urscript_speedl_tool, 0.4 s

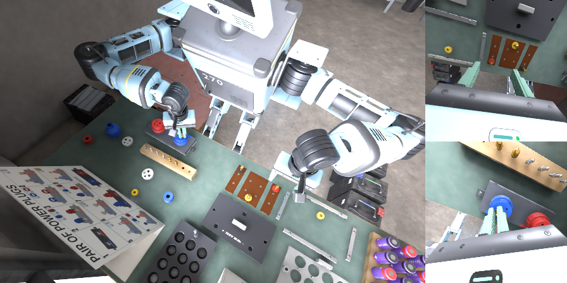R -101 675 457, 0 100 0, -99 0 -12, 6. L 236 580 219, -1 100 1, -86 -1 51, 68. Base. Camera 754, 3 85 53, 100 -3 0

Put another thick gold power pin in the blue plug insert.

speedl(in_tool([0.000, 0.000, 0.000, 0.00, 0.00, 0.00]), a=5) # right
rq_move(206) # right
speedl(in_tool([0.000, 0.000, 0.000, 0.00, 0.00, 0.00]), a=5) # left
rq_move(98) # left
set_base([0.000, 0.000, 0.000])
